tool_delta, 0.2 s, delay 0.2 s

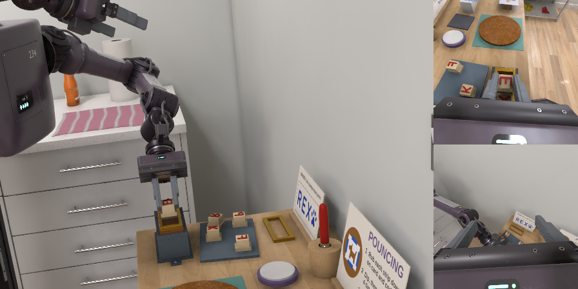R -202 144 1279, 69 49 53, 67 -16 -73, 110. L -163 544 1297, 10 65 -76, -99 0 -13, 27. Base. Camera 658, -3 31 95, 100 10 0

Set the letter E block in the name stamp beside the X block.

R500500500 L488499509500500500473 B500500500
